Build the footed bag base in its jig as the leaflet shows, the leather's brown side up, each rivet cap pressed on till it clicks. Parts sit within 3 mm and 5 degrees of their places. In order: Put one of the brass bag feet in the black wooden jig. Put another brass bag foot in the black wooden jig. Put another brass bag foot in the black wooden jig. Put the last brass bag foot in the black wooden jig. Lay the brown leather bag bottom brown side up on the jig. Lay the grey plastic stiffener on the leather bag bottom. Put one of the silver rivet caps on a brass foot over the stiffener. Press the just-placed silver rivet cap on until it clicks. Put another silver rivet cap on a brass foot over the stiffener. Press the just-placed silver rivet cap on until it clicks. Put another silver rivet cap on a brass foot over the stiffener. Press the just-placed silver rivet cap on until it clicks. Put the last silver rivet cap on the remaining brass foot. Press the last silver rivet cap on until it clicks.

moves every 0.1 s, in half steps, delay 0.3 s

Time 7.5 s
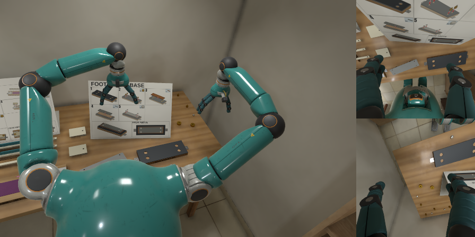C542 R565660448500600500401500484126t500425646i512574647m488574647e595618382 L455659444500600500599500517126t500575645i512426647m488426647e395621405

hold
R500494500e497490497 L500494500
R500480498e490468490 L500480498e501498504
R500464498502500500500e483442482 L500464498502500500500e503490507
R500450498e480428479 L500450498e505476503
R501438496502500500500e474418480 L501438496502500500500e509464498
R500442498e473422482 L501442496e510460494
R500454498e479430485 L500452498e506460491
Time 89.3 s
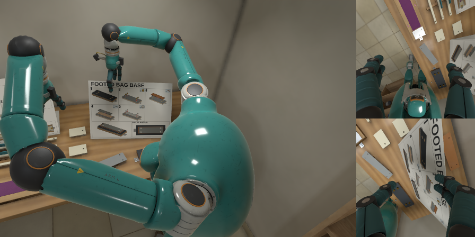C542 R446648467500600500503500600079t500450646i512547647m488546646e509610501 L417631375500600500511500599126t500575645i512426647m488426647e447598311

R477500606502470500500i500501500m500501500
R476500604502472500500
R476502602502472500500
R481502589502476500500
R487500560502482500500
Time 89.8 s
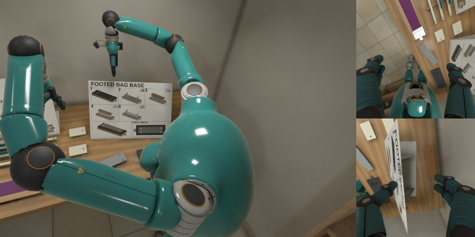C542 R439647498500600499474501597078t500452646i512547647m488547647e510611501 L417631375500600500511500599126t500575645i512426647m488426647e447598311

R492498535502490502500
R496500517502494502500
R497500508
hold
hold
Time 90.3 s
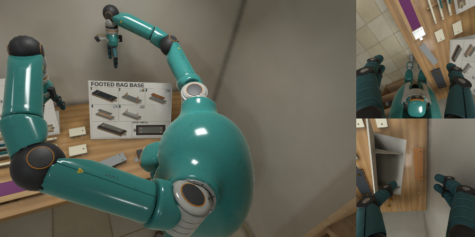C542 R435647512500600500460500592078t500452646i512547647m488547647e505612500 L417631375500600500511500599126t500575645i512426647m488426647e447598311

hold
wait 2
R500516502
R500534504
R500552504
R500562502
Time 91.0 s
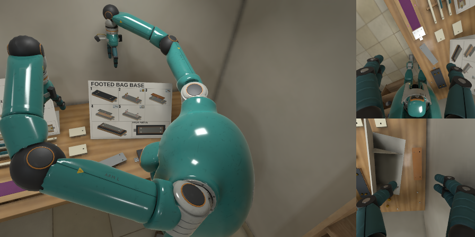C542 R435647513500600500460500592078t500452646i512547647m488547647e505612500 L417631375500600500511500599126t500575645i512426647m488426647e447598311

R500568500
R500568500
R500568500
R500570500
R500568500e502510504
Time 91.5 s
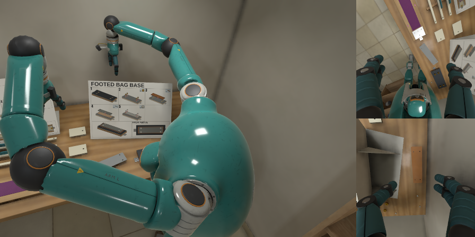C542 R435662513500600500460500592078t500452646i512547647m488547647e508617502 L417631375500600500511500599126t500575645i512426647m488426647e447598311

R500568500e502514504
R500568500e500518504
R500572500
R498566500
R500566500
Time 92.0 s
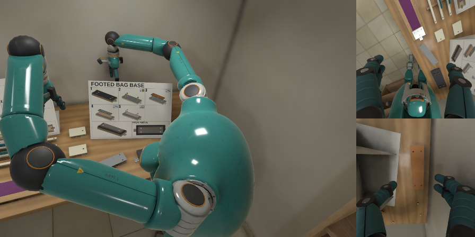C542 R435679513500600500460500592078t500452646i512547647m488547647e509620503 L417631375500600500511500599126t500575645i512426647m488426647e447598311

R500568500
R500566500
R500554500
R500538500
R500522502
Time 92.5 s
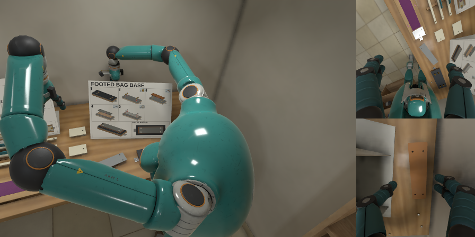C542 R435697513500600500461500592078t500452646i512547647m488547647e508627504 L417631375500600500511500599126t500575645i512426647m488426647e447598311

R502512500
R502506500
R500502500
hold
hold
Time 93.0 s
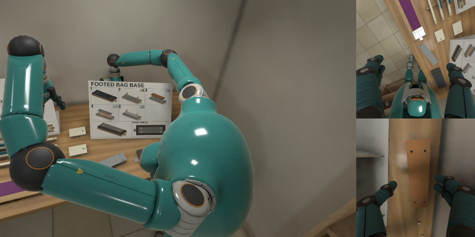C542 R435707513500600500461500592078t500452646i512547647m488547647e507631503 L417631375500600500511500599126t500575645i512426647m488426647e447598311

hold
R498510502t500498500i500503500m500503500
R498522502
R498538504t500498500i500502500
R499544506
R500540504
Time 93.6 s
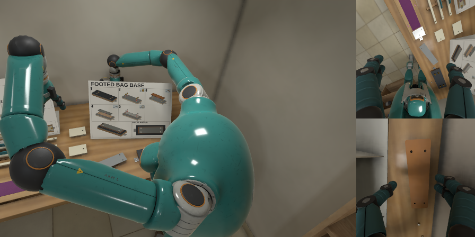C542 R435709514500600500461500592080t500451646i512548647m488548647e507631503 L417631375500600500511500599126t500575645i512426647m488426647e447598311

R498530502
R500524502
R500520500
R500510500
hold
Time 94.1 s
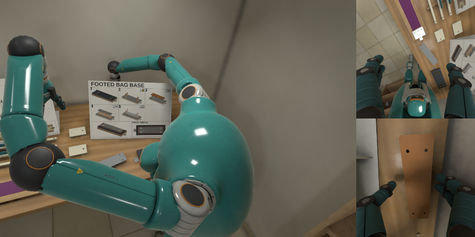C542 R434718515500600500461500592082t500450646i512549647m488549647e505636502 L417631375500600500511500599126t500575645i512426647m488426647e447598311

R500500500
Rt500506500i500495500m500495500
hold
Ri500495500m500495500
Ri500495500m500495500
Ri500495500m500495500
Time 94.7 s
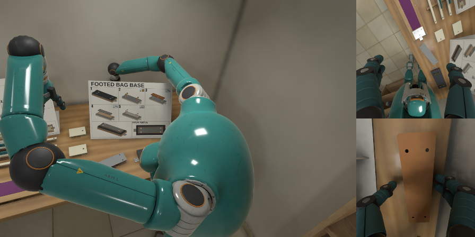C542 R435720515500600500461500592077t500453646i512547647m488547647e504637502 L417631375500600500511500599126t500575645i512426647m488426647e447598311

Rt500501500i500495500m500495500
Rt500504500i500495500m500495500
Rt500505500i500495500m500495500
Rt500505500i500495500m500495500
Rt500505500i500495500m500495500
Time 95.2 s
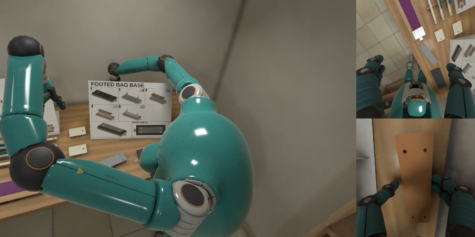C542 R434720515500600500461500592067t500456646i512540647m488540647e504637502 L417631375500600500511500599126t500575645i512426647m488426647e447598311

Rt500505500i500495500m500495500
Rt500501500i500499500m500499500
Rt500504499i500497499m500497499
Rt500508499i500495499m500495499
R500496500
R500488500t500508499i500494500m500494500
R500482500i500494499m500494499
R500482500
R500488500
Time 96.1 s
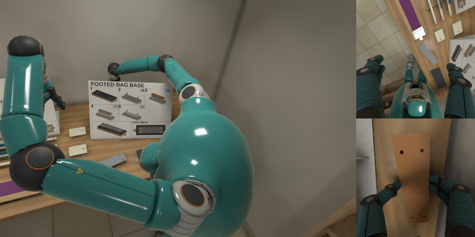C542 R435720515500600500461500592056t500462646i512535646m488535646e504637502 L417631375500600500511500599126t500575645i512426647m488426647e447598311

R500494500
hold
hold
hold
R500484500
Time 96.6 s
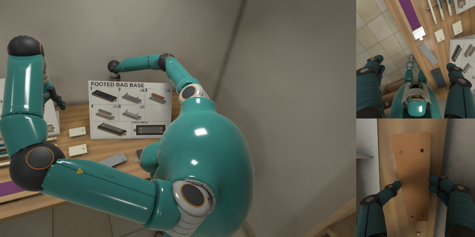C542 R435716515500600500461500592056t500462646i512534646m488535646e505635503 L417631375500600500511500599126t500575645i512426647m488426647e447598311

R500464500
R500432500
R500408498
R500394498
R498390500
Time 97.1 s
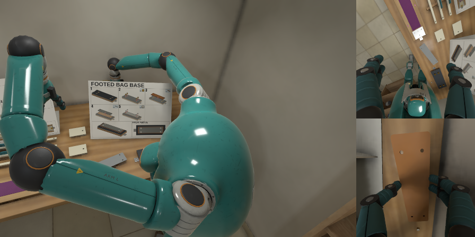C542 R435711515500600500461500592056t500462646i512534646m488535646e506634503 L417631375500600500511500599126t500575645i512426647m488426647e447598311

R500390502
R500390500
R500390500e495460493
R498388498
R500390498
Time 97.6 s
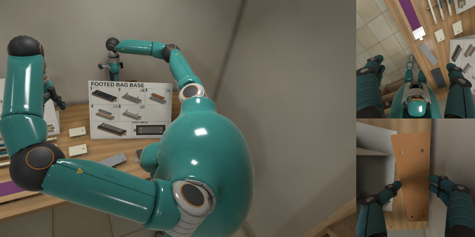C542 R435680515499600500460500592056t500462646i512534646m488535646e509622503 L417631375500600500511500599126t500575645i512426647m488426647e447598311

R501396492
R502410464
R502432431
R505464407
R505486395
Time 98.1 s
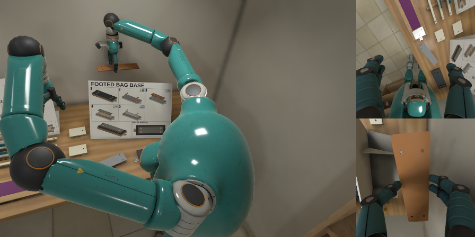C542 R435652511499600500460500592056t500462646i512534646m488535646e507613501 L417631375500600500511500599126t500575645i512426647m488426647e447598311

R507500390
R507502390
R507508388
R507514388e479496490
R507526392
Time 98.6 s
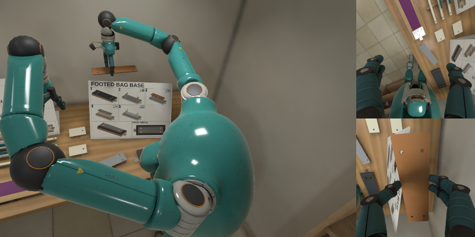C542 R437647487500600501460499592056t500462646i512534646m488535646e507611500 L417631375500600500511500599126t500575645i512426647m488426647e447598311

R506538399
R507552405
R506564413
R507578423
R506586431
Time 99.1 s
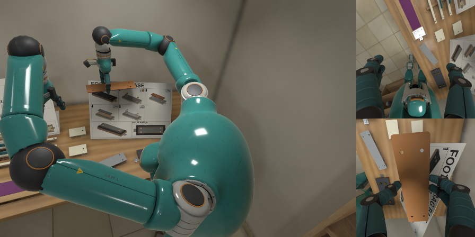C542 R439654459500600501460499592056t500462646i512534646m488535646e501612498 L417631375500600500511500599126t500575645i512426647m488426647e447598311

R505592439
R503594443498500500500e470536485
R504594447e470536484
R505594445
R506596447
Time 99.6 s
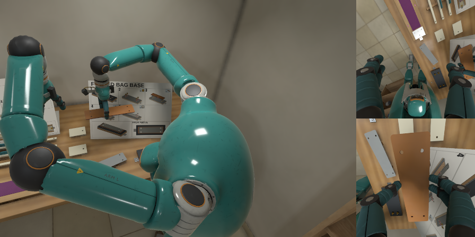C542 R440676440500600501460499592056t500462646i512534646m488535646e492620495 L417631375500600500511500599126t500575645i512426647m488426647e447598311

R504586449
R504566463
R503542475
R501518488
hold
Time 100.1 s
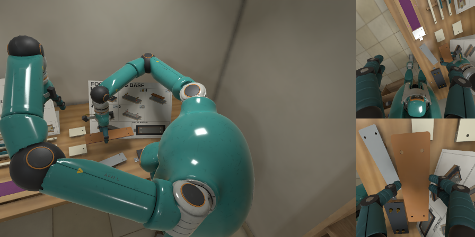C542 R441700426500600500460500592056t500462646i512534646m488535646e483632489 L417631375500600500511500599126t500575645i512426647m488426647e447598311

hold
hold
B498500496
B493502486
B485504472
R504498499 B477506458
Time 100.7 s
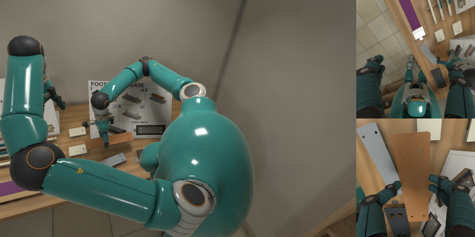C542 R442704424500600500461500592056t500462646i512534646m488535646e481636487 L417631375500600500511500599126t500575645i512426647m488426647e447598311

B471508446
B466509437
B463510430
B462511426
B461512426
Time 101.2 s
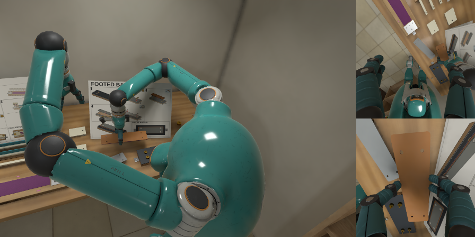C542 R465704434500600500477500597056t500462646i512534646m488535646e514636490 L432631390500600500527500596126t500575645i512426647m488426647e451598322

B463511429
B467509437
B472508445
B477506456
B485504471
